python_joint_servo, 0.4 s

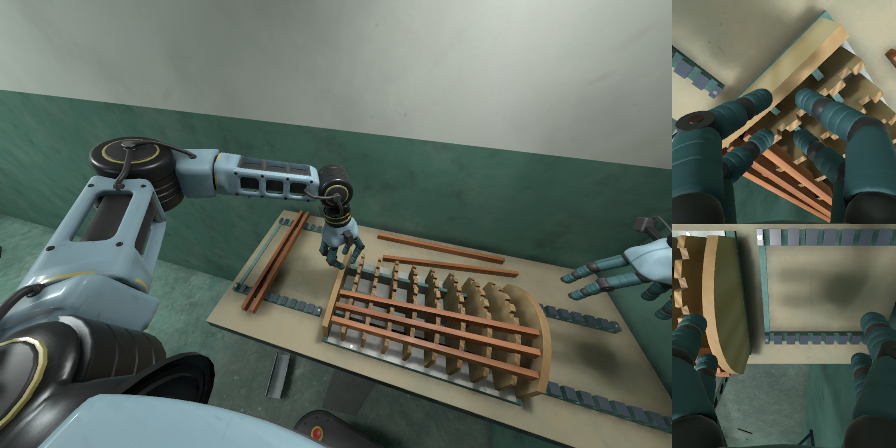R joints 110 56 -111 81 102 -88 104, 532 -361 227, 0 0 -100, 14 -99 0, 112, tips 19 -66 131, 19 66 131, -19 66 131, -19 -66 131. L joints 100 48 -110 107 -83 71 20, 459 162 145, 0 -11 -99, 81 -59 7, 16, tips 19 16 131, 19 -16 131, -19 -16 131, -19 16 131. Torso joints 757. Base. Camera 129 33 620, 65 29 -70, 41 -91 0
right.servo_j([1.920, 0.982, -1.937, 1.408, 1.772, -1.532, 1.815])
right.gripper.move(0.112)
right.move_thumb(0.019, -0.066, 0.131)
right.move_index(0.019, 0.066, 0.131)
right.move_middle(-0.019, 0.066, 0.131)
right.move_ring(-0.019, -0.066, 0.131)
left.servo_j([1.753, 0.836, -1.911, 1.865, -1.450, 1.244, 0.353])
left.gripper.move(0.016)
left.move_thumb(0.019, 0.016, 0.131)
left.move_index(0.019, -0.016, 0.131)
left.move_middle(-0.019, -0.016, 0.131)
left.move_ring(-0.019, 0.016, 0.131)
torso.move(0.757)
base.move(0.000, 0.000, 0.000)

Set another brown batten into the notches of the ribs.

right.servo_j([1.921, 0.982, -1.937, 1.407, 1.772, -1.533, 1.815])
left.servo_j([1.702, 0.979, -1.967, 1.740, -1.487, 1.231, -0.262])
